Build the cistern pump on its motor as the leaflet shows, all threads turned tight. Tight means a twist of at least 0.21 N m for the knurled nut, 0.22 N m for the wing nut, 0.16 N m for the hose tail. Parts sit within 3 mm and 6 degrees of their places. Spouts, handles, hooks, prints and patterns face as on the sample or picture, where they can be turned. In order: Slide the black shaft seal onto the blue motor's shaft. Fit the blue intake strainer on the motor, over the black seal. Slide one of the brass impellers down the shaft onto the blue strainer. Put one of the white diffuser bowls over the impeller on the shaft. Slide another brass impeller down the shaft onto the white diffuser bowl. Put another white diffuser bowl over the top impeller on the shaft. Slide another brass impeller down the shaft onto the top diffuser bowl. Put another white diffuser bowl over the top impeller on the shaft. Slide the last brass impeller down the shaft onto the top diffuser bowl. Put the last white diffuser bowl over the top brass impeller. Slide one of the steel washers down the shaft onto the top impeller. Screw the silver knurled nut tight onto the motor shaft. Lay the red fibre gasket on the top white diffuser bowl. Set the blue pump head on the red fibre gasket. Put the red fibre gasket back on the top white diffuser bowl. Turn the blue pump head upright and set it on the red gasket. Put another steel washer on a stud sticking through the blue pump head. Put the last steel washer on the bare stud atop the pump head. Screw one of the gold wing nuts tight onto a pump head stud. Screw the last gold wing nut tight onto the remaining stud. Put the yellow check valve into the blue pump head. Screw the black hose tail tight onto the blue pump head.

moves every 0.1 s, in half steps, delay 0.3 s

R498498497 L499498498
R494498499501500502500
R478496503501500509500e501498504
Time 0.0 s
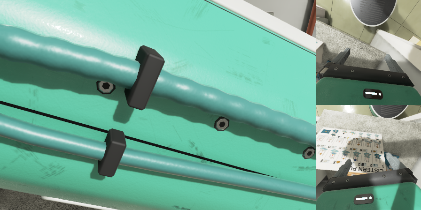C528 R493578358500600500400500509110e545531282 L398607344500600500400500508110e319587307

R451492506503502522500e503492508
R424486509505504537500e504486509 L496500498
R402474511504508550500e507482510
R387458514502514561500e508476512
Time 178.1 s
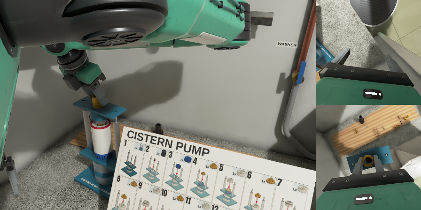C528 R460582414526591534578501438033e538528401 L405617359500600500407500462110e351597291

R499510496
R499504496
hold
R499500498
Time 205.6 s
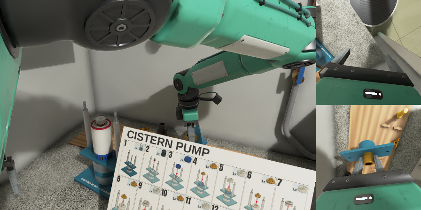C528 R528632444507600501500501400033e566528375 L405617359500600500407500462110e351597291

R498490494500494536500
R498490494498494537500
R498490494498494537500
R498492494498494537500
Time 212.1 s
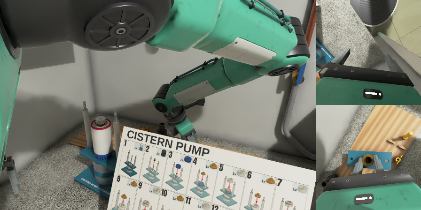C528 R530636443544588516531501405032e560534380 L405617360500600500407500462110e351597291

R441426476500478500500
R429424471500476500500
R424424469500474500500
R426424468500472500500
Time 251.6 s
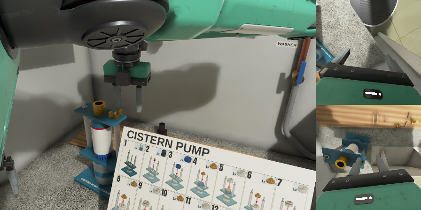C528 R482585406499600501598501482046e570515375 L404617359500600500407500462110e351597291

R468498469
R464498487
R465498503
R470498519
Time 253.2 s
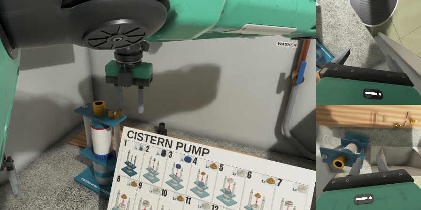C528 R482585407499600501598501482046e569516376 L404617359500600500407500462110e351597291

R472490497
R459496497e471518533
R453498497e465516539
R458500495e469520532
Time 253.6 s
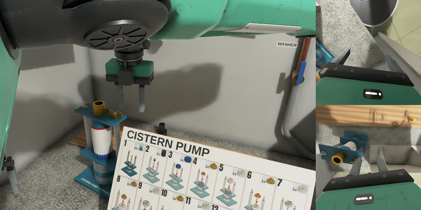C528 R482583404499600501598501482045e570515375 L405617359500600500407500462110e351597291

R472498497500508500500e477518520
R484498497500546500500e491512510
R495498498500588500500e495508504
R499498496500608500500
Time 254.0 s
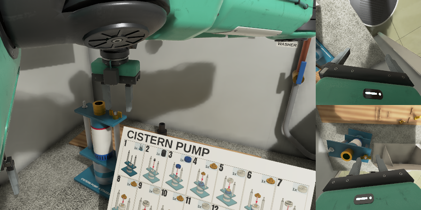C528 R473583404499600501598501482045e564519382 L404617360500600500407500462110e351597291

R499498496500608500500
R499498496500590500500
R499498498500566500500
R499502498500542500500
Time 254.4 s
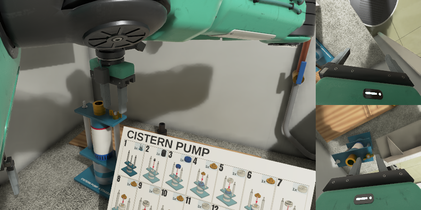C528 R472583404499600500576501434045e562521383 L405617359500600500407500462110e351597291

R499508496500528500500
R499512496502526499500
R499514498501530497500
R499516498499532498500
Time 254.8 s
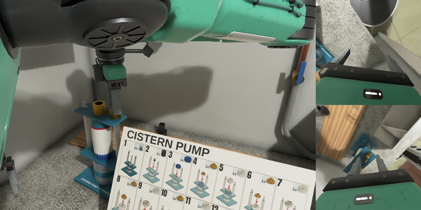C528 R472583404499600500533501406045e562522383 L405617359500600500407500462110e351597291

R499516498500532500500
R499514496502526499500
R499510496502520499500e497500503
hold
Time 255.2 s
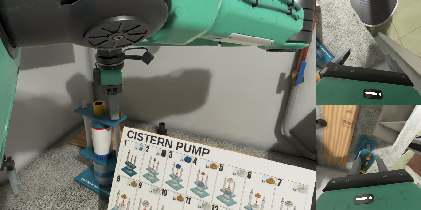C528 R472587404500600500512500401045e562524383 L405617359500600500407500462110e351597291

R499498498500504500500
hold
R499498496500500500460
R499498496500500500460
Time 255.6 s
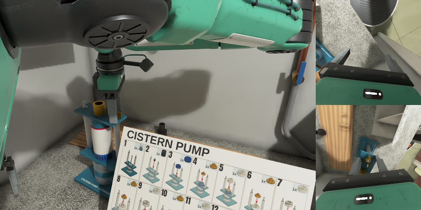C528 R472589404500600501497501400045e561524383 L405617359500600500407500462110e351597291

R499498496500500500460
hold
hold
hold
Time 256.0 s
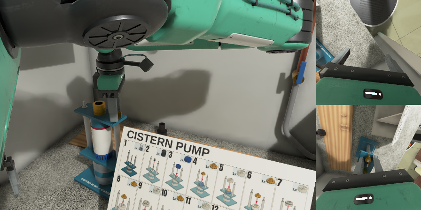C528 R472589404500600501497501400018e561524383 L405617359500600500407500462110e351597291

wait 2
R499498496500544500500
R499498496502590499500
R499498496502610499500
R499498496502606499500
R499498496502588499500
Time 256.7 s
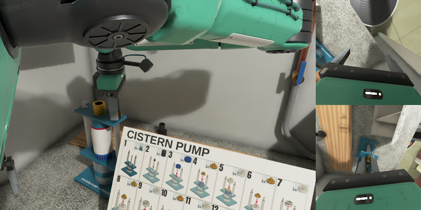C528 R472589404500600501485501401016e562524383 L405617359500600500407500462110e351597291

R499498496500564500500
R499498496500534500500
R499498496500512500500
hold
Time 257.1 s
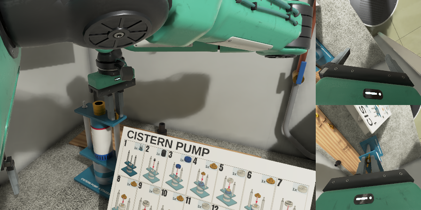C528 R472589404500600501422501437016e561527382 L405617359500600500407500462110e351597291

hold
R499498496502544499500
R499498496502590499500e500502500
R499498496502610499500
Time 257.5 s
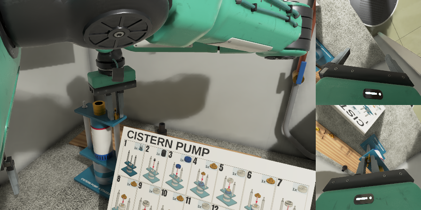C528 R472589404500600500413501450016e561527382 L405617359500600500407500462110e351597291

R499498496502606499500
R499498496502588499500
R499498496501564502500
R499498496501534502500
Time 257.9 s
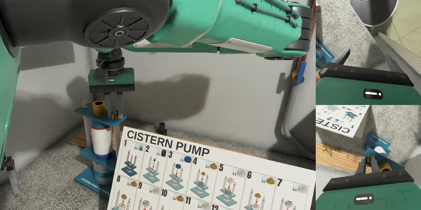C528 R472589404501600500400501499016e561528382 L405617360500600500407500462110e351596291

R499498496500512500500
hold
hold
R499498496502544499500
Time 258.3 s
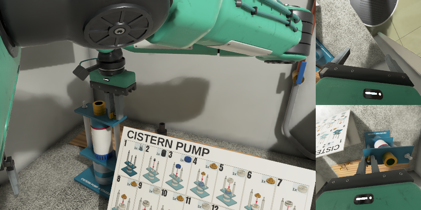C528 R472589404500600500411500546016e561529381 L405617359500600500407500462110e351596291

R499498496502588499500
R499498496502608499500e500504500
R499498496502606499500
R499498496502590499500
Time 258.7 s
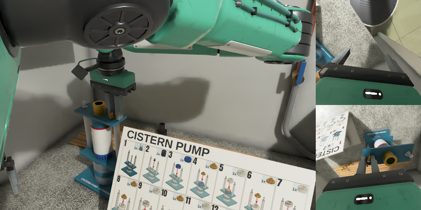C528 R472589404500600500424500565016e561530381 L405617359500600500407500462110e351596291

R499498496502566499500
R499498496500536500500
R499498496500514500500
hold
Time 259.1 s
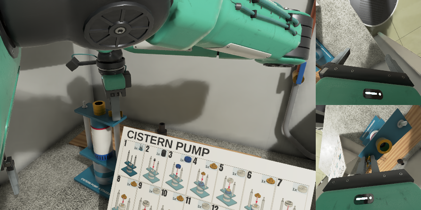C528 R472589404500600500477500597016e561531380 L405617359500600500407500462110e351597291

hold
R499498496500502500529
hold
hold
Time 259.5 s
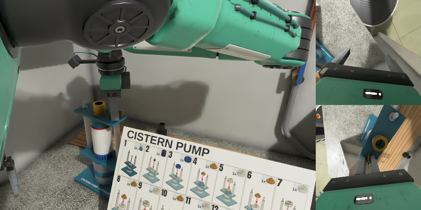C528 R471589404500600500491500600016e561531380 L405617359500600500407500462110e351597291

R499498498
R499498498500478500500
R499498498500440500500
R499498498500410500500
